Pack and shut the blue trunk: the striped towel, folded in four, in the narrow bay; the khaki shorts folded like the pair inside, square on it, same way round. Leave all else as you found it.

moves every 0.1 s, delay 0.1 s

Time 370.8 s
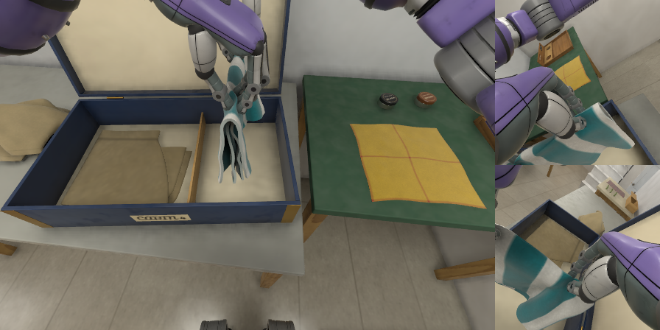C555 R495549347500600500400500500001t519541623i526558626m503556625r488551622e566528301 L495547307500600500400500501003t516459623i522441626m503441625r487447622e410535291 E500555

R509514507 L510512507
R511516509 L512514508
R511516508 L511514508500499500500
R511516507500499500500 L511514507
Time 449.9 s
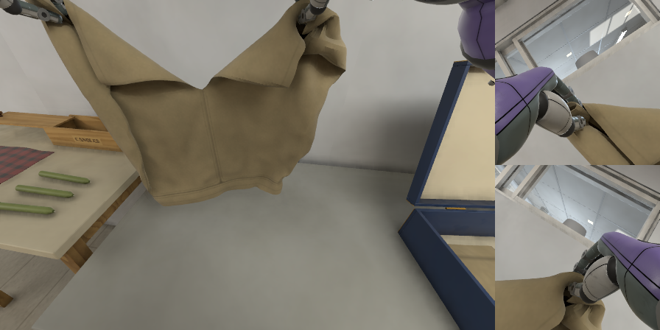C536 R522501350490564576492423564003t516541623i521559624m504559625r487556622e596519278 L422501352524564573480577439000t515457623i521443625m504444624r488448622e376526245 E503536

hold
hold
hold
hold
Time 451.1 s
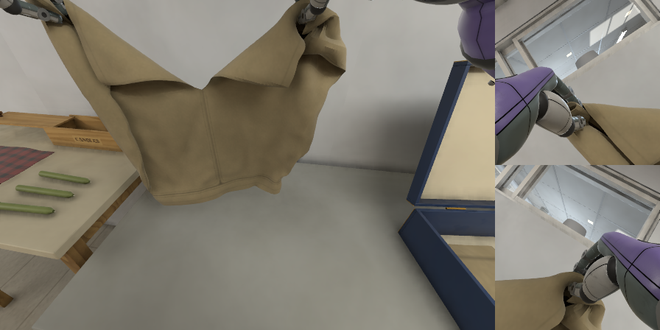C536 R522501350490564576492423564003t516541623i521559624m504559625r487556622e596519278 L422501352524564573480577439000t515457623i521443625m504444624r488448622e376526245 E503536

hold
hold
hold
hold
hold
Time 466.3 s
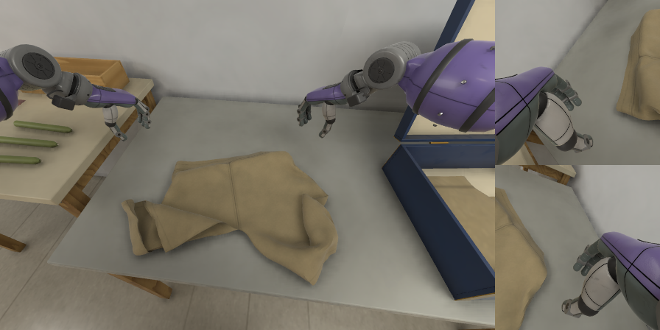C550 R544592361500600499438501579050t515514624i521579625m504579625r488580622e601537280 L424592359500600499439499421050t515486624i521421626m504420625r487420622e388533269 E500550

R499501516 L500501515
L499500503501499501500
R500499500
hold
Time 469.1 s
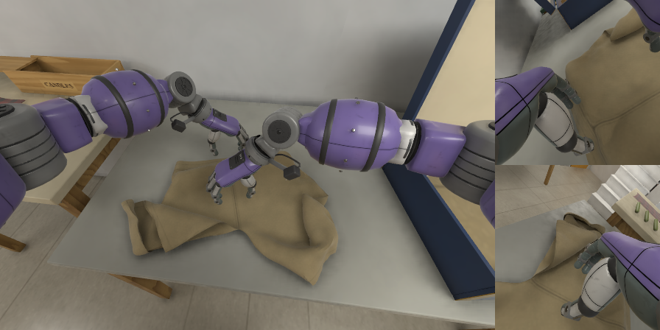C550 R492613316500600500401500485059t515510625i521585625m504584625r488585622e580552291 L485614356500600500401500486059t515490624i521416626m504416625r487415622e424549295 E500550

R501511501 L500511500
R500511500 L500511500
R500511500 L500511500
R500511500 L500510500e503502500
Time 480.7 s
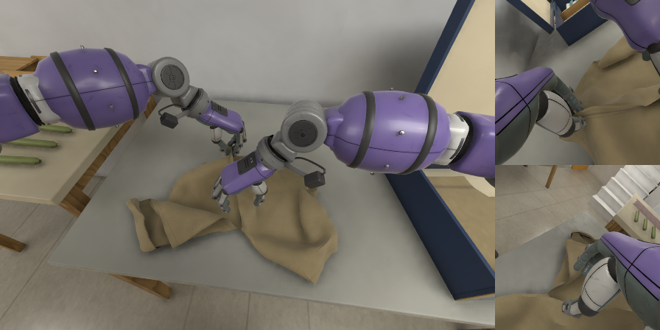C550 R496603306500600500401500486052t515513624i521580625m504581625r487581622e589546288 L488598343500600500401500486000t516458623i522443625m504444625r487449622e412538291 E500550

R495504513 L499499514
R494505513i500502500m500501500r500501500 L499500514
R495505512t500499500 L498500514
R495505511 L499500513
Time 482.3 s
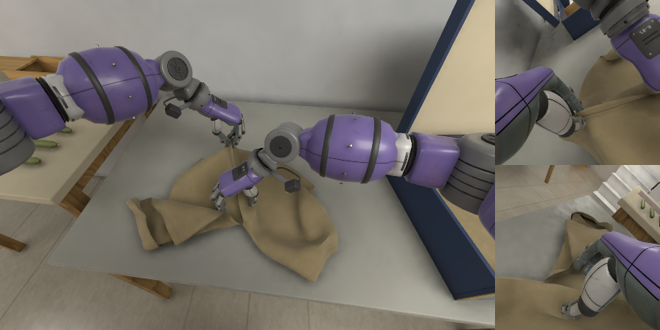C550 R493620315500600500401500486056t515511624i521583625m504582625r487582622e581555290 L487600352500600500401500486000t516458623i522443625m504444625r487449622e418541294 E500550

R500514500 L500502500
R500512500
R500507500
L500500500
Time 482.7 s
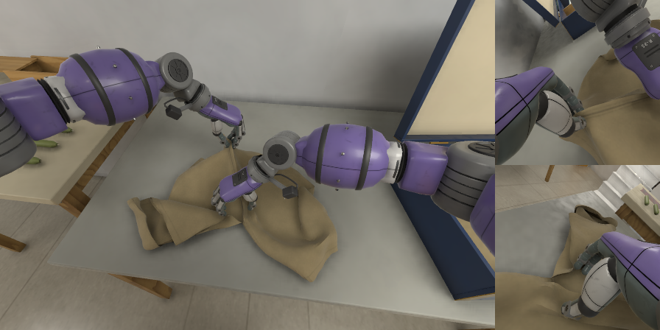C550 R493626315500600500401500486056t515511624i521583625m504582625r487582622e580558289 L487600352500600500401500486000t516458623i522443625m504444625r487449622e418541294 E500550

hold
Ri499500500
hold
R501500500t500501500i500499500m500499500
R501498501i500498500
R501495502t500502500i500499500r500497500
R502494503t500508500i500496500m500498500r500494500
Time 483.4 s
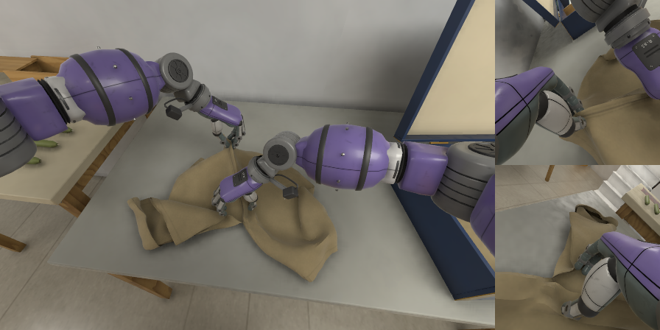C550 R493625315500600500401500486055t515512624i521582625m504581625r487582622e580558289 L487601352500600500401500486000t516458623i522443625m504444625r487449622e418541294 E500550

R503495504t501513499i500493500m500496500
R503498509t501515498i500491499m500495499r500495500
R503502511i500493499m500495499r500495500
R502505506t500504500m500495500r500494500
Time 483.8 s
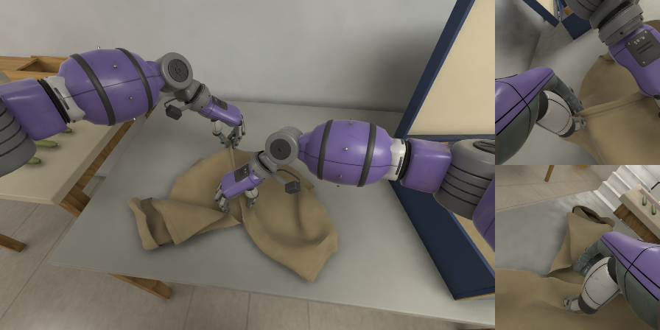C550 R494624318500600500401500486035t516525623i521574625m504577625r487576622e580558289 L487600352500600500401500486000t516458623i522443625m504444625r487449622e418541294 E500550

R501506501t499499500r500495500
R500507500t499497501r500495500
R500506500i500500501m500498500
Rt500497501m500499500
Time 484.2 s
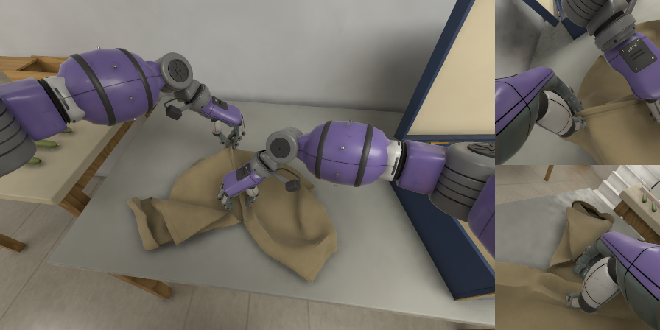C550 R494626319500600500401500486031t515526623i521572624m504573625r487569622e579559289 L487601352500600500401500486000t516458623i522443625m504444625r487449622e418541294 E500550

R500501500r500498500
R500501500m500499500
Rr500498500
Rr500499500
Rt500497500i500501500m500502500r500503500
Rt500494501i500504500m500504500r500508500
Rt500493501m500505500r500509500
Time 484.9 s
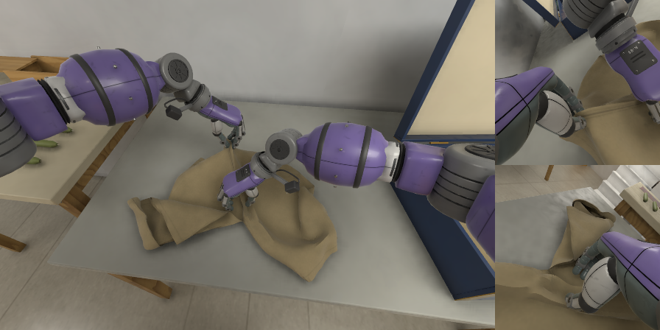C550 R494627319500600500401500486032t515524624i521572625m504571625r487567622e579559289 L487601352500600500401500486000t516458623i522443625m504444625r487449622e418541294 E500550

Rt500493501i500503500
Rt501494500
Rt501494500
hold
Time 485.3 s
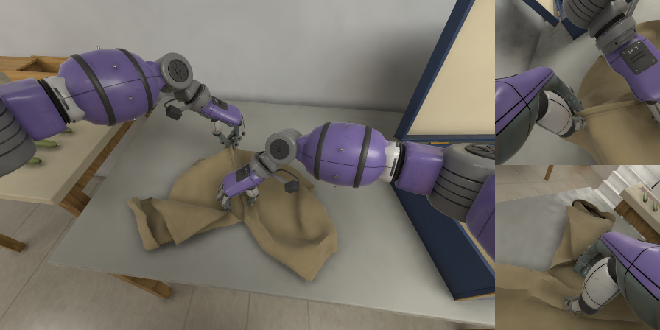C550 R494627319500600500401500486042t514519624i521576625m504576625r487576622e579559289 L487601352500600500401500486000t516458623i522443625m504444625r487449622e418541294 E500550

Rt501501500i500499500r500497500
Rt501507500i500497500m500499500r500495500
Rt501513499i500494499m500497500
Rt501514498i500493499m500496500r500497500
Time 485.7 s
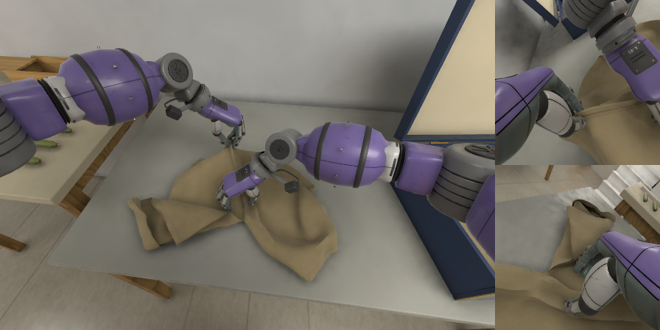C550 R494627319500600500401500486039t515521624i521574625m504576625r487573622e579559289 L487601352500600500401500486000t516458623i522443625m504444625r487449622e418541294 E500550

Rt501512497i500492498m500495499r500497500
Rt501506499i500495500r500495500
Rt500503500i500497500m500496500
Rr500496500
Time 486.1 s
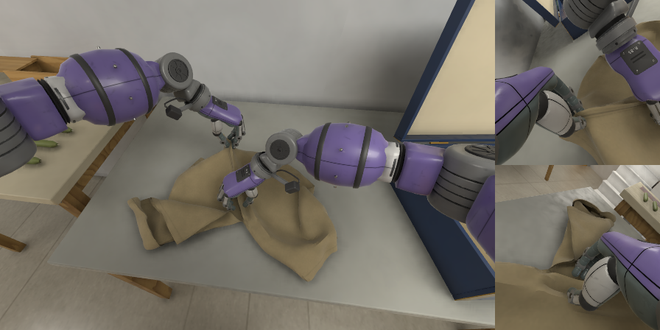C550 R495627319500600500401500486020t516533622i521566624m504571624r487569622e579560289 L487600352500600500401500486000t516458623i522443625m504444625r487449622e418541294 E500550

Rt500504499i500497499m500497500r500496500
Rt500502500i500497500m500497500
Rt500505499i500496500m500497500r500497499
Rt500505499i500497500m500497500r500497499
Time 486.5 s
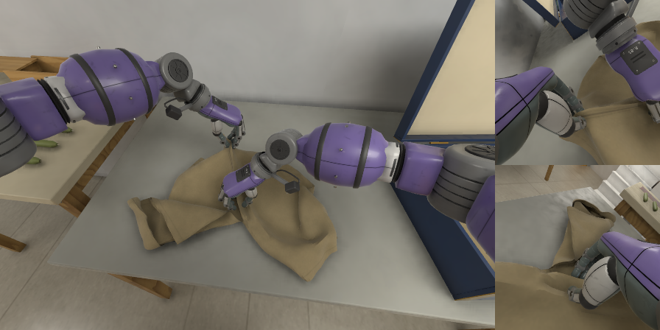C550 R495627319500600500401500486014t516535622i521563624m504567625r487565622e579560289 L487600352500600500401500486000t516458623i522443625m504444625r487449622e418541294 E500550

Rt500506498i500496499m500497499r500497500
Rt500505499i500496499m500497499r500497500
Rm500497499r500497500
Rm500498500
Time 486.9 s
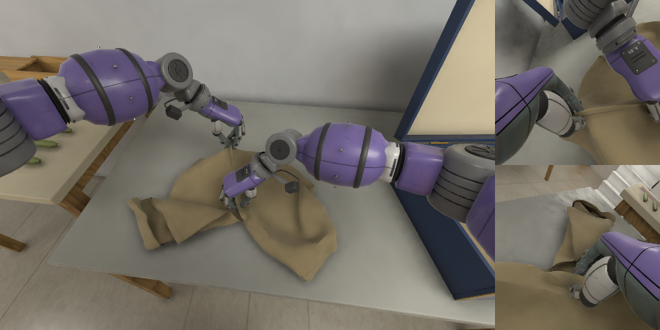C550 R495627319500600500401500486006t516541621i521559623m504564624r487562622e579560289 L487601352500600500401500486000t516458623i522443625m504444625r487449622e418541294 E500550

Rt500503500i500498500m500498500r500497500
Rm500498500
Rt500503499i500497499r500497500
Rt500504499i500496499m500498500r500497499
Rm500498500
hold
Rt500505498i500495499r500498500
Rm500499500r500497500
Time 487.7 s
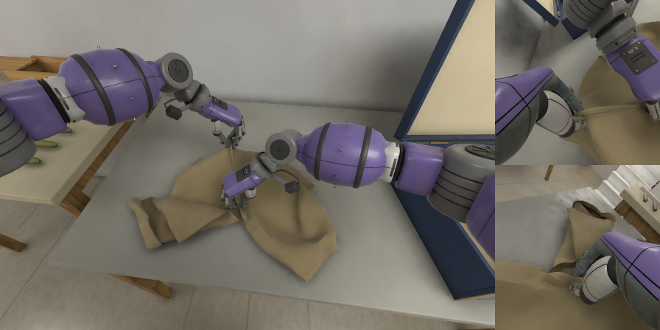C550 R494627319500600500401500486001t516542622i521557624m504559624r487558622e579560289 L487601352500600500401500486000t516458623i522443625m504444625r487449622e418541294 E500550

hold
hold
Rm500499500
Rt500506498
hold
hold
Ri499495498
Rm500498499
hold
Rm500499500
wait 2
R500495499 L500498500
R500489498r501498500 L500497501
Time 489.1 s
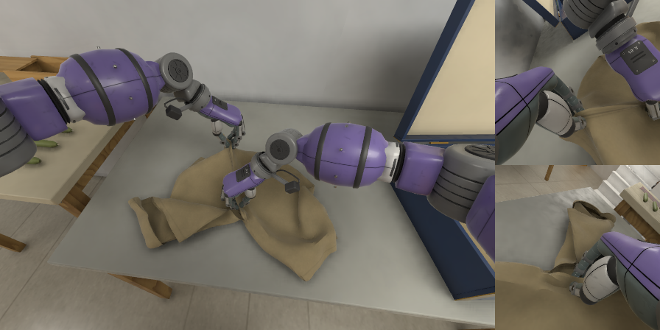C550 R494627319500600500401500486000t516542622i520557624m504558624r487557622e579560289 L487601352500600500401500486000t516458623i522443625m504444625r487449622e418541294 E500550

R500485498 L500496501
R500486499e503490503 L501497500
R500486499 L501497500
R500486498 L500496501
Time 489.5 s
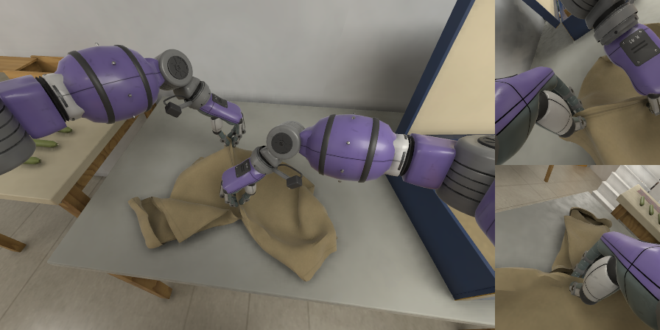C550 R494620318500600500401500486000t516542622i520557624m504558624r488556622e580556290 L487599352500600500401500486000t516458623i522443625m504444625r487449622e418540294 E500550

R500485498 L501496501
R500486498 L501497500e501495501
R499486498 L500497500
R499486499 L500496501
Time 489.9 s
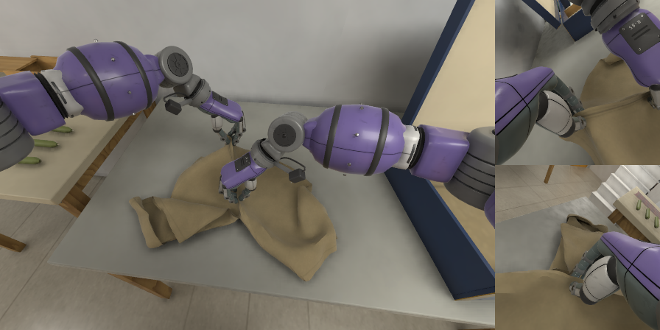C550 R494615317500600500401500486000t516542622i520557624m504558624r488555622e582553290 L488598352500600500401500486000t516458623i522443625m504444625r487449622e418540294 E500550

R500486499 L500496501
R500486498 L501496501
R500486498 L501497500
R500487498 L501497500
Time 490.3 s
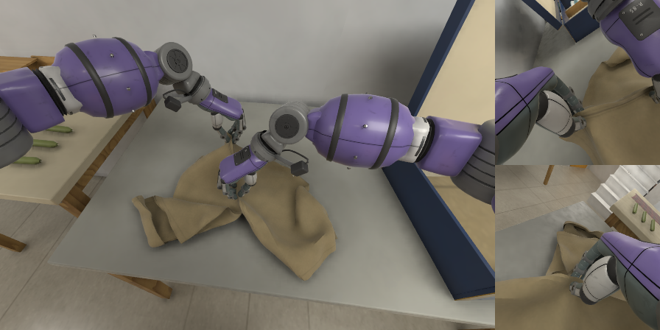C550 R494608316500600500401500486000t516542622i520557624m504558624r488555622e583550290 L488596352500600500401500486000t516458623i522443625m504444625r487449622e419539295 E500550

R500492499t501506498 L500498500
hold
Rm500499499
Ri500494498
hold
R500497499 L500498500
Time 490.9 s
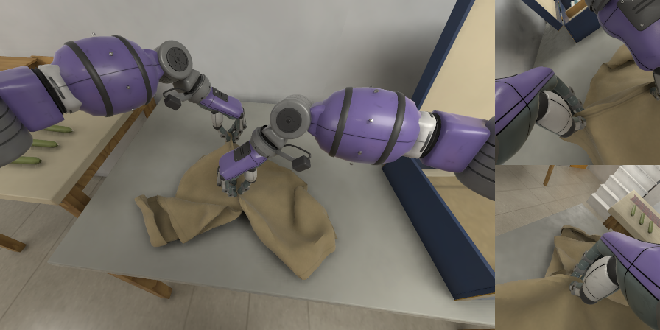C550 R494606316500600500401500486000t516543622i520557624m504557624r488555622e583549291 L488596352500600500401500486000t516458623i522443625m504444625r487449622e419538295 E500550

R501489499 L502492499
R503481499 L503485499
R504479498e505486501 L504483499
R504479498 L504484499
